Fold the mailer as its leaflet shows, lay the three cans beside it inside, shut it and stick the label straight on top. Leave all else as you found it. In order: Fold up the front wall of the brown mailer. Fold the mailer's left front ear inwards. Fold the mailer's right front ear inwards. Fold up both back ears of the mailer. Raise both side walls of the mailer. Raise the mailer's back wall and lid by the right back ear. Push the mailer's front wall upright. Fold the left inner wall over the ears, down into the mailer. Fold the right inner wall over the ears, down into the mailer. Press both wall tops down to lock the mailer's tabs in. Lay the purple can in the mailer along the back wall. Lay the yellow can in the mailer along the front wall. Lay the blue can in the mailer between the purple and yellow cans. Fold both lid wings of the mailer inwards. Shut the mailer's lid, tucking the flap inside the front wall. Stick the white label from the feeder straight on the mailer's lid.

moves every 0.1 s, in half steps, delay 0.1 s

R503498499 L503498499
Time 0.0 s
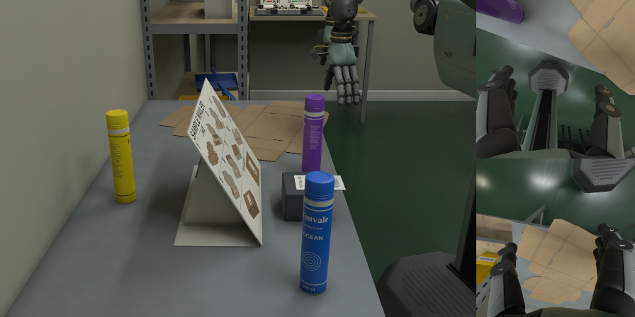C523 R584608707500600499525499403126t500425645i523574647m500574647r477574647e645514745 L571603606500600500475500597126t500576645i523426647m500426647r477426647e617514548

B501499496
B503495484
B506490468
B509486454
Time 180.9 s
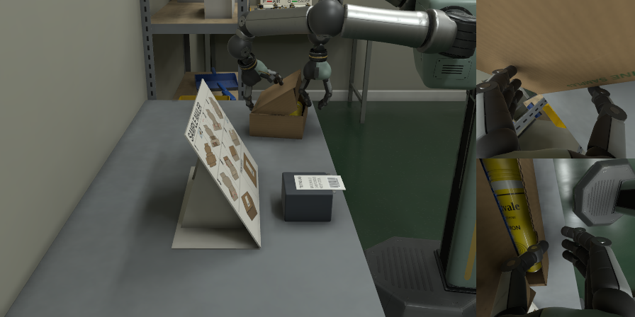C523 R566632667500600500598500482019t500481645i523518647m500518647r477518646e592522727 L522625676531582549430554454111t500564646i523431646m500435647r477435647e561549595

R507522499 L518512495496510522500t500495501
R507512499t500499500 L518514495495508520500t500497501i500506502
R506512501t500497500 L520520496495508520500t500501500i500508503
R503510504t500495501 L515520496496510518500t500506498i500513504
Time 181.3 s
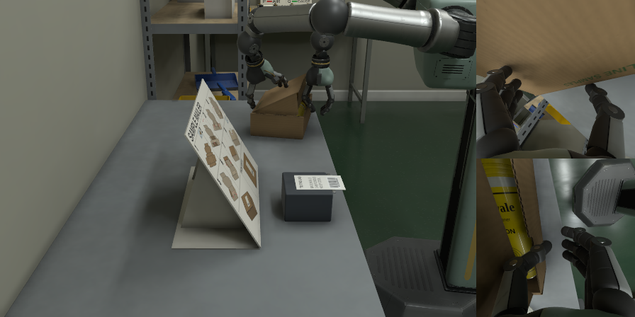C523 R569635666499600499598501483014t500486643i523518647m500518647r477518646e592523726 L524625676523586546422544456107t500560647i523423643m500435647r477435647e561547590

Rt500492502 L512520494496508514500t500506498i500517505
Rt500491502 Li500520506
Rt500490503 L512522494t500503499i500523506
Rt500489503 Li500525507
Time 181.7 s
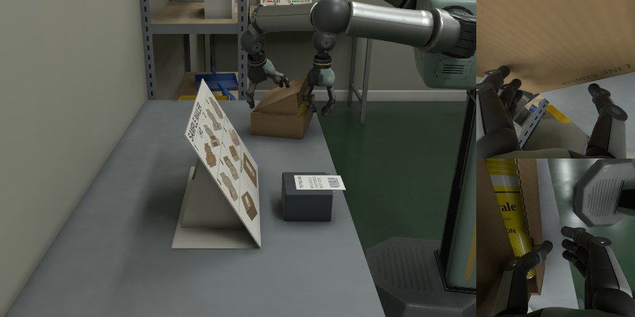C523 R569636666498600500598502483014t500486643i523518647m500518647r477518646e592523726 L524624676522586546421543456113t500566645i523423643m500435647r477435647e561547589

R496508505t500488503 L511520496497510505500i500527507
Rt500487503 L511516496500516491500t500501500i500528507
R498506504t500486503 L508510497501518483500i500529507
R503500504t500486503 L500506500502508487500i500527505
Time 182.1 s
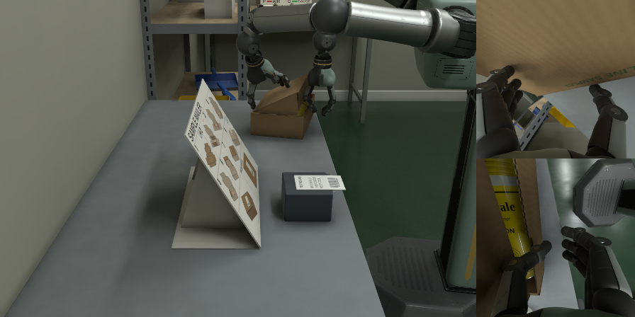C523 R569636666498600500599502483017t500483644i523518647m500518647r477518646e592523726 L525624676534582546424553462114t500567645i523433646m500435647r477435647e561548596

R508492502501502498500t500487503 L495502502500498491500i500523504
R512486499501504503500t500489502 L493498501500494491500
R515480496502504510500 L495496502499492488500i500511501
R518478495503504517500t500496501 L494494504500490487500i500505501
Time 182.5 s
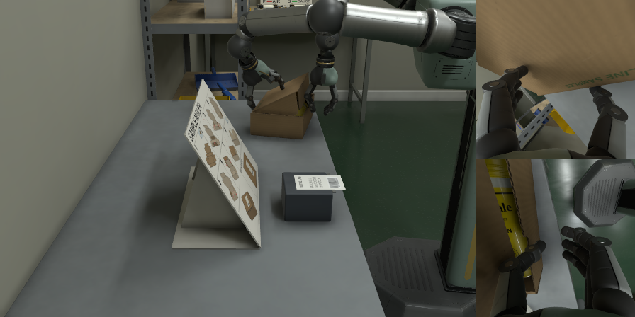C523 R571634665495600501598505481027t500473646i523518647m500518647r477518646e593521726 L523624677541578548432561459114t500567645i523450650m500435647r477435647e561549602

R518480495504506520500t500499500 L494494504500488487500i500499500
R518480495505506522500t500502500 L494496504500488487500i500492499
R518482495505506522500t500504499 L495496502500490487500i500485498
R516482494505506522500t500506499 L495496502501492489500i500486497
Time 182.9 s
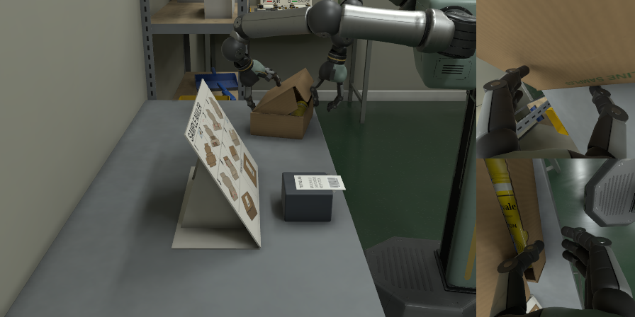C523 R575629664479598505595522478027t500473646i523518647m500518647r477518646e595516721 L521623677545573551442567454114t500567645i523445649m500435647r477435647e562551608

R513484495504504520500t500506499 L497496501501494494500i500489498
R508490497503502512500t500506499 Li500494498
hold
hold
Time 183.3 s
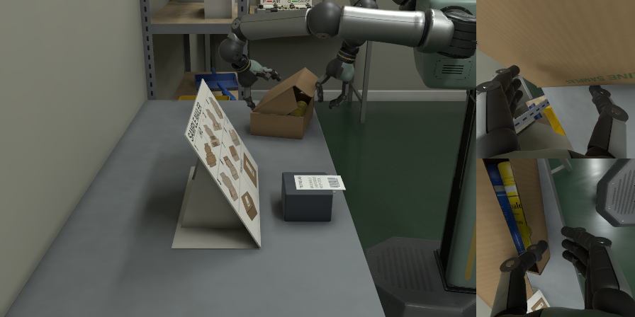C523 R576627664469595508592532476021t500479645i523518647m500518647r477518646e596514716 L521623678546572553446569453114t500567645i523435647m500435647r477435647e562552609

hold
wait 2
L506498501
hold
hold
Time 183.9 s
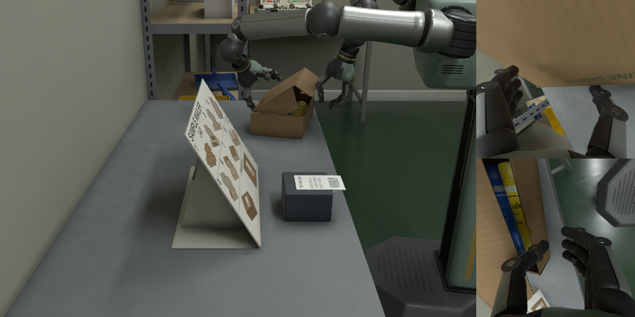C523 R576627664470595508592531476020t500480645i523518647m500518647r477518646e596514716 L521623678545572553446569452114t500567645i523434647m500435647r477435647e562552609

R529526498502500505500e494510471
R557552496503500512500e487520434
R569562495504500515500
R562556496504500515500
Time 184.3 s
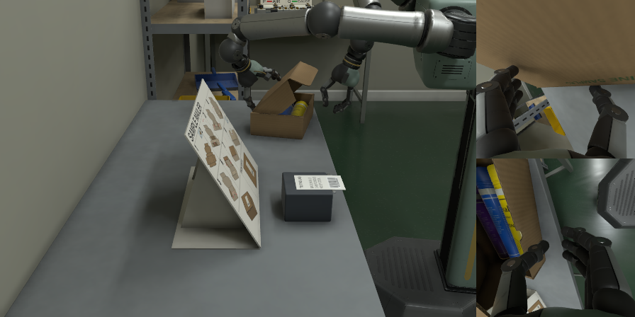C523 R583635664464593509590537477020t500480645i523518647m500518647r477518646e594517704 L521623678546572552446569452114t500567645i523434647m500435647r477435647e562552609

R539536496502500510500
R513512500
hold
hold
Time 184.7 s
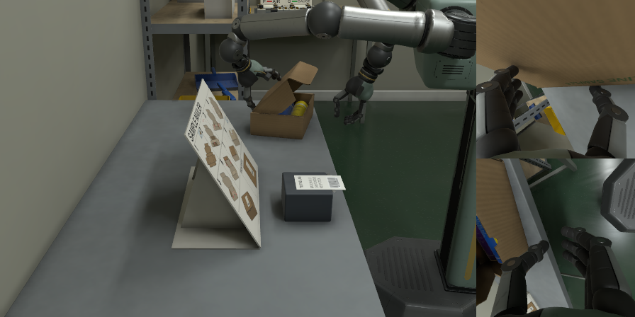C523 R590641663459591510588542477020t500480645i523518647m500518647r477518646e593521696 L521623678546572553446569453114t500567645i523434647m500435647r477435647e562552609

Ri500501500m500501500r500501500
R503498499t500488503i500513503m500513503r500513503
Rt500459502i500537503m500537503r500539503
Rt500434491i500563494m500563494r500567492
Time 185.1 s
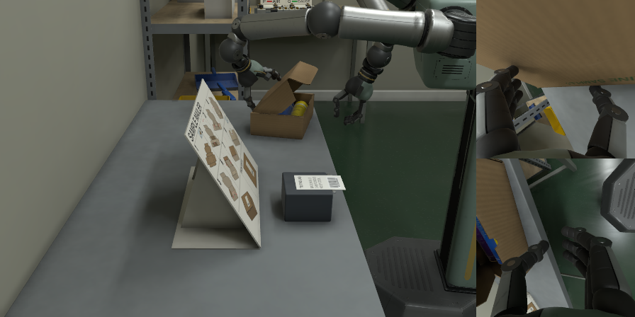C523 R590641663459591510588542477031t500476647i523524648m500524648r477524648e593521696 L521623678546572553446569453114t500567645i523434647m500435647r477435647e562552609

Rt500432481i500569481m500569481r500567482
Rt500449478i500550479m500550479r500549479
Rt500470482i500528483m500528483r500526484
Rt500486489r500511492
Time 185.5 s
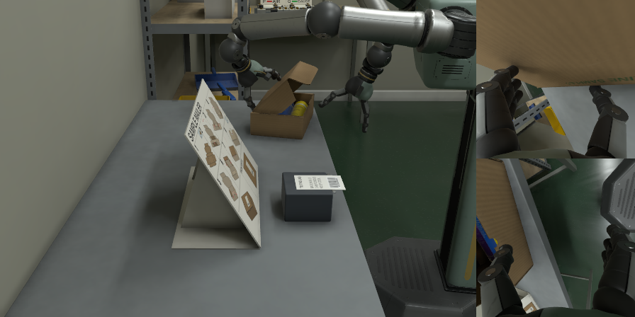C523 R590641663459591510588542477126t500408634i523595634m500595634r477596634e593521696 L521623678546572553446569453114t500567645i523434647m500435647r477435647e562552609

hold
Rt500496496
hold
R486498507t500498498
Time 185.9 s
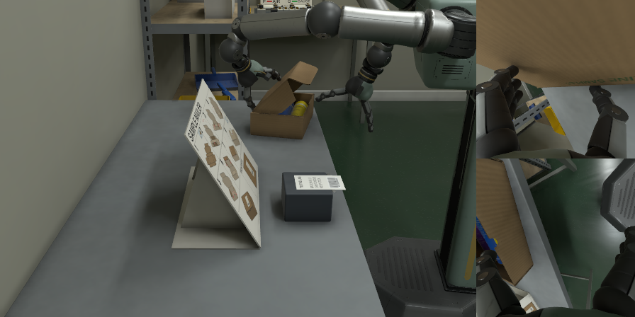C523 R590641663459591510588542477126t500399626i523602629m500602629r477602629e593521696 L521623678546572553446569453114t500567645i523434647m500435647r477435647e562552609

R457498515
R435502520499500497500
R424508524498500495500
R423516523498500495500e490514559
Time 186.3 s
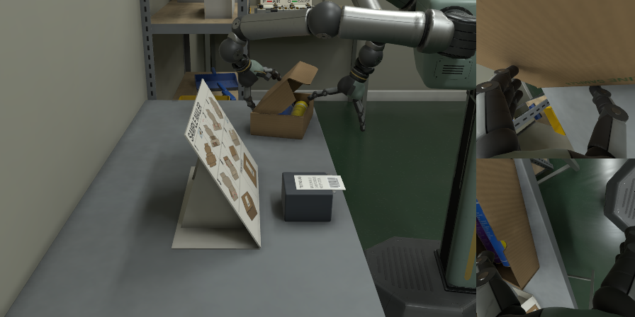C523 R579642666461591510588541477126t500398625i523602629m500602629r477602629e591522707 L521623678545572553446569453114t500567645i523434647m500435647r477435647e562552609

R424520521500500496500
R437522517499500497500
R458522513
R478522509
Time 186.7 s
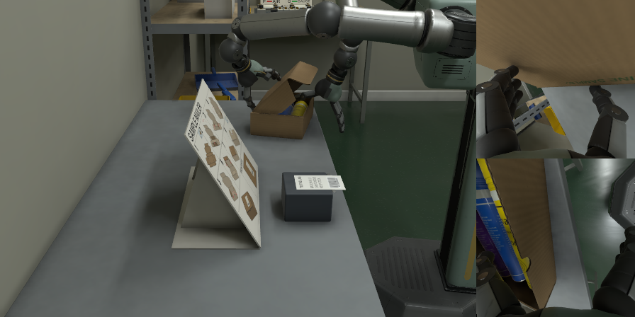C523 R564646670464593510590538477126t500398625i523602629m500602629r477602629e589526714 L521623678545572553446569452114t500567645i523434647m500435647r477435647e562552609

R492522503500500500500
R500516500
R503506499
hold
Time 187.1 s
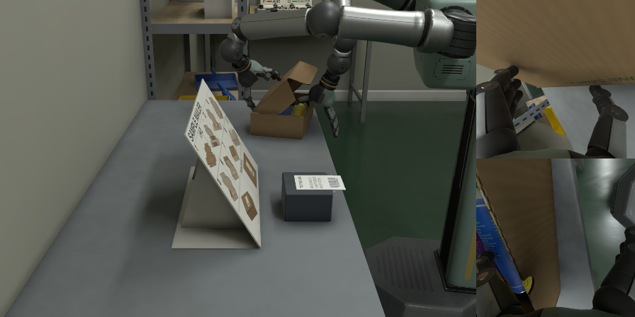C523 R562650671464593510590538476126t500397624i523602629m500602629r477602629e588529714 L521623678546572553446569453114t500567645i523434647m500435647r477435647e562552609

hold
R502506501
R503510499
R502508496t500501501
